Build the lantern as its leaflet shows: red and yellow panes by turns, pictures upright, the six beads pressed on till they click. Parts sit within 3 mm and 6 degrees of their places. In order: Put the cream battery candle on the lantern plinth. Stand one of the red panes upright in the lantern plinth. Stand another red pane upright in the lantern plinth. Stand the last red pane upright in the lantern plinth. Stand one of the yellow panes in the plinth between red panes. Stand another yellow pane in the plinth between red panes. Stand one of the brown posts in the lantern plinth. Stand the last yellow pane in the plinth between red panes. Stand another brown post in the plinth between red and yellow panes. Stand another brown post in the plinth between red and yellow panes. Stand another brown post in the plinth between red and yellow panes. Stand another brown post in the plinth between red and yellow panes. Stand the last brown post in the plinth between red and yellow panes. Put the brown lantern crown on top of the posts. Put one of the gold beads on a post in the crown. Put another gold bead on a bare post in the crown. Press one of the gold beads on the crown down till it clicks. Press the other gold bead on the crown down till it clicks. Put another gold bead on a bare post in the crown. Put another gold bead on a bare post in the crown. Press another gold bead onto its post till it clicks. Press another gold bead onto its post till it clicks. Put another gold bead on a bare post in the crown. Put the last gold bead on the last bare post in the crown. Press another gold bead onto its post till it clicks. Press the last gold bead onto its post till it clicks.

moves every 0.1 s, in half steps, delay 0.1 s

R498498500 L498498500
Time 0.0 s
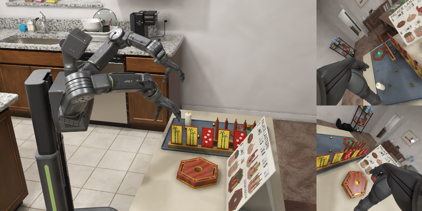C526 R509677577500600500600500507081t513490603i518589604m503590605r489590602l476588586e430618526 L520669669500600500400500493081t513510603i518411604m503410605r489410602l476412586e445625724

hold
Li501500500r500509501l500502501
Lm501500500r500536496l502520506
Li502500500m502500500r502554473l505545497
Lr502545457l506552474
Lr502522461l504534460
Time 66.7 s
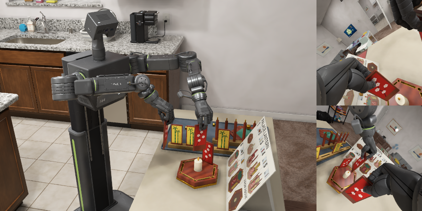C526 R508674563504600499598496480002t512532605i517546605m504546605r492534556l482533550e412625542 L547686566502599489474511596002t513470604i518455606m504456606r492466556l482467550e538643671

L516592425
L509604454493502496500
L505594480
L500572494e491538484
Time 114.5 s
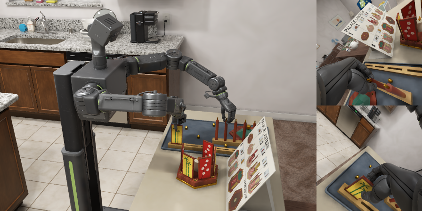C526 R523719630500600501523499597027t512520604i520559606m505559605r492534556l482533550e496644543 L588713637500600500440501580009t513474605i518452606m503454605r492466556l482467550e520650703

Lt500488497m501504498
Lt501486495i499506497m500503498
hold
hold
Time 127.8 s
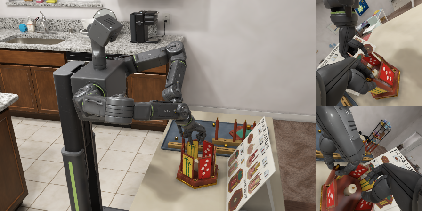C526 R540701568500600500589500545027t512520604i520559605m505558605r492534556l482533550e466633510 L529705586501600499440502580007t513472605i518451606m503453605r492466556l482467550e523633675

L500510500
L498512501
L499512503
L499514503
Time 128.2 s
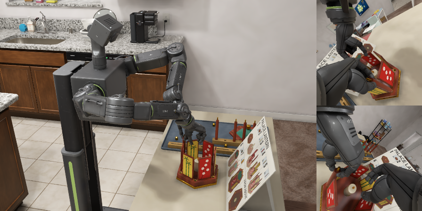C526 R540701568500600500589500545027t512520604i520559605m505558605r492534556l482533550e466633510 L529707586501600499440502580007t513472605i518451606m503453605r492466556l482467550e524634674

L499510503
hold
hold
hold
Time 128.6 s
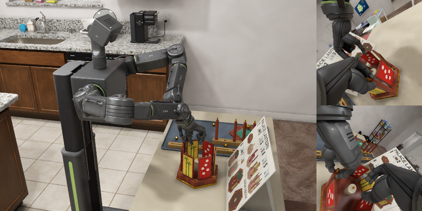C526 R540701568500600500589500545027t512520604i520559605m505558605r492534556l482533550e466633510 L529709586501600499440502580007t513472605i518451606m503453605r492466556l482467550e524636674

Lt499500500i500501500m500501500
Lm500501500
L498496501t500501500i500499500m500499500
L498492501i500499500
L496476501t500501500i500498500m500498500
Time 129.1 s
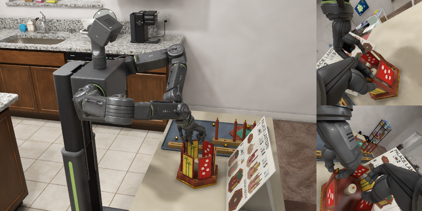C526 R540701568500600500589500545027t512520604i520559605m505558605r492534556l482533550e466633510 L529709586501600498440502580010t513474605i518450606m503452606r492466556l482467550e524635674

L500460504t500502500i499497500m500497500e493470509
L507442519t500505500i500494500m500492500e488458524
L520436537t500508500i501491500m501489500e484456544
R497498503 L539454564e485470568
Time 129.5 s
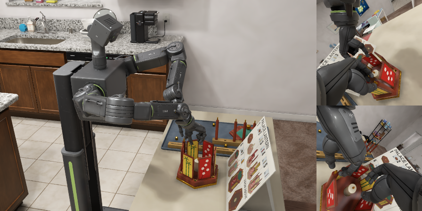C526 R540701567500600500589500545027t512520604i520559605m505558605r492534556l482533550e466633510 L530702587502600498440502580018t513477605i518446606m503447606r492466556l482467550e522629678

L557478590
L567498605501500502500m501498500
L571504610i501499500
L570506608e476510590
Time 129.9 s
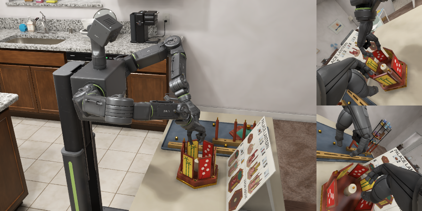C526 R540701568500600500589500545027t512520604i520559605m505558605r492534556l482533550e466633510 L540698601501600498440502580030t513482605i519440606m505440606r492466556l482467550e519629694

L566506603503500501500e475508576
L553504585
L538502561
L521500535t500499500
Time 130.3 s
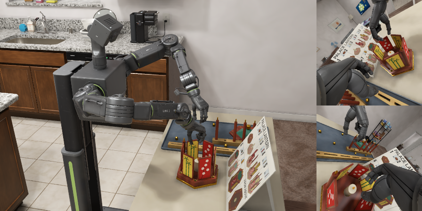C526 R540701568500600500589500545027t512520604i520559605m505558605r492534556l482533550e466633510 L550699617500600499440501580031t513483605i520439606m505440606r492466556l482467550e516630704

hold
hold
hold
hold
